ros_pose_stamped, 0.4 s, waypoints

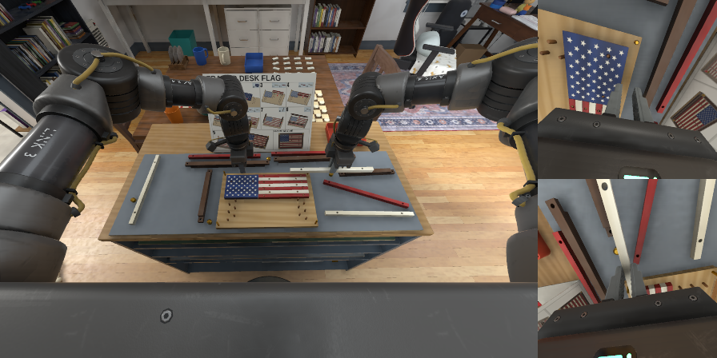R 537 -227 90, 4 0 -100, -100 -1 -4, 12. L 553 95 72, 0 0 -100, 100 2 0, 19. Base. Head 0 56. Camera 121 0 637, 56 0 -83, 0 -100 0
right_pose: {position: {x: 0.5371, y: -0.2266, z: 0.0902}, orientation: {x: -0.711, y: 0.703, z: -0.015, w: 0.012}}
right_gripper: {position: 0.0122}
left_pose: {position: {x: 0.5533, y: 0.0953, z: 0.0716}, orientation: {x: 0.700, y: 0.715, z: -0.001, w: 0.002}}
left_gripper: {position: 0.0192}
base: {forward: 0.0000, left: 0.0000, turn_left: 0.000}
head: {pan: 0.000, tilt: 0.980}

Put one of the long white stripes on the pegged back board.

right_pose: {position: {x: 0.4694, y: -0.0720, z: 0.0899}, orientation: {x: -0.712, y: 0.701, z: -0.034, w: 0.037}}
right_gripper: {position: 0.0000}
left_pose: {position: {x: 0.6254, y: 0.2001, z: 0.0788}, orientation: {x: 0.700, y: 0.714, z: 0.000, w: 0.000}}
